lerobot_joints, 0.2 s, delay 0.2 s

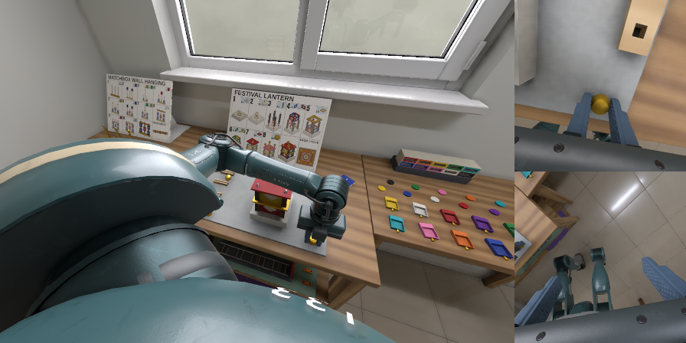R joints 144 48 -113 110 -52 97 -123, 361 -208 382, 0 0 -100, 0 -100 0, 110. L joints 59 43 -80 113 -115 88 99, 384 152 21, 0 0 -100, 50 -86 0, 24. Torso joints 335. Base. Head 48 42. Camera 85 63 530, 49 56 -67, 75 -66 0
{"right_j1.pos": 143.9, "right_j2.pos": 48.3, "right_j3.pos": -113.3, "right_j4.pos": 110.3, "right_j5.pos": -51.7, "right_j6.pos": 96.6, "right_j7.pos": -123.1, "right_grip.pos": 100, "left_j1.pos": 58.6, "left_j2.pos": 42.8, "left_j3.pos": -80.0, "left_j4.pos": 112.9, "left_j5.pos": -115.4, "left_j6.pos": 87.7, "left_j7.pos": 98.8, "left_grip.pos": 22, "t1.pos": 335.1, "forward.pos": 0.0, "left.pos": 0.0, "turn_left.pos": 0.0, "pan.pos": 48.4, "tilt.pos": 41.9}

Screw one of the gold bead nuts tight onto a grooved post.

{"right_j1.pos": 143.9, "right_j2.pos": 48.3, "right_j3.pos": -113.3, "right_j4.pos": 110.3, "right_j5.pos": -51.6, "right_j6.pos": 96.6, "right_j7.pos": -123.0, "right_grip.pos": 100, "left_j1.pos": 59.6, "left_j2.pos": 43.4, "left_j3.pos": -79.0, "left_j4.pos": 114.3, "left_j5.pos": -114.1, "left_j6.pos": 89.1, "left_j7.pos": 99.4, "left_grip.pos": 0, "t1.pos": 335.1, "forward.pos": 0.0, "left.pos": 0.0, "turn_left.pos": 0.0, "pan.pos": 48.4, "tilt.pos": 41.9}
